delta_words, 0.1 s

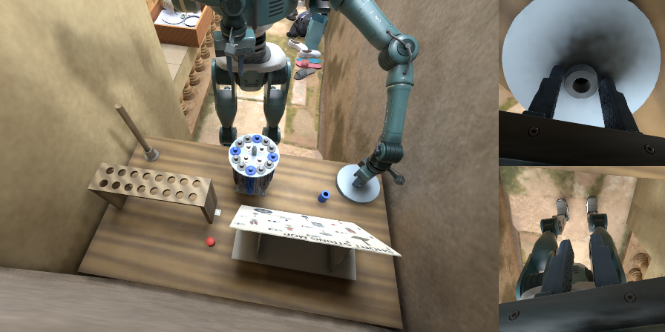R -35 486 607, 0 100 1, -99 0 -16, 20. L 445 804 382, 0 100 0, -84 0 -54, 41. Base. Camera 841, 1 87 49, 100 -2 0

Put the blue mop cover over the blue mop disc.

L right 0 close 40 B500500500
